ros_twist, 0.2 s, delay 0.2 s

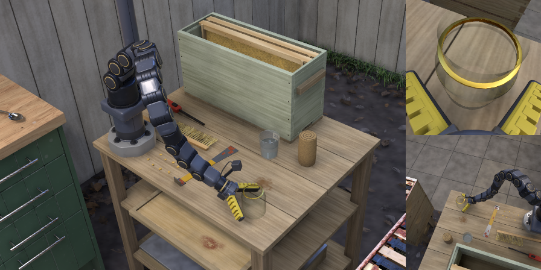R 527 7 27, 82 28 -50, 32 -95 0, 87. Camera 1282 -848 1178, -58 54 -61, 72 69 -8

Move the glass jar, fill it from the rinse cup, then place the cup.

twist: {linear: {x: -0.023, y: -0.007, z: 0.010}, angular: {x: -0.02, y: 0.04, z: 0.00}}
gripper: {position: 0.088}
